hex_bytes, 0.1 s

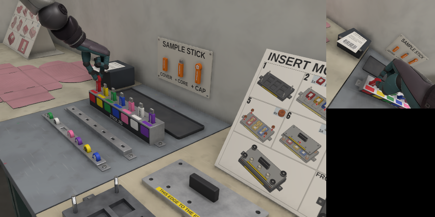R -207 339 980, 4 100 3, 82 -5 57, 0, tips 15 37 123, 16 55 125, 6 45 63, -10 43 56, -22 41 51. Base. Camera 447, 0 42 91, 100 -1 0

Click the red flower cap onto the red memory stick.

8067FD81A800800800FFF800800800800800800800800800800800800800800800800800800
